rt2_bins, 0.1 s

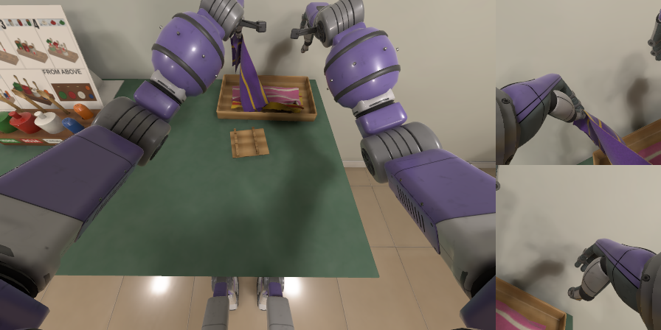R 778 -181 193, 53 -2 -85, 85 -3 53, 45, tips 14 16 124, 22 77 126, 4 76 125, -12 76 122. L 780 29 212, 55 -2 -84, -83 3 -55, 0, tips 16 -40 125, 19 -53 126, 5 -48 126, -13 -47 122. Base. Head 0 60. Camera 161 0 451, 50 0 -87, 0 -100 0

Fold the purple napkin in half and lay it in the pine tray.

0 124 127 128 128 130 128 138 128 128 128 128 128 128 128 128 128 128 128 128 123 127 131 128 128 128 254 128 128 128 128 128 128 128 128 128 128 128 128 128 128 128 128 128
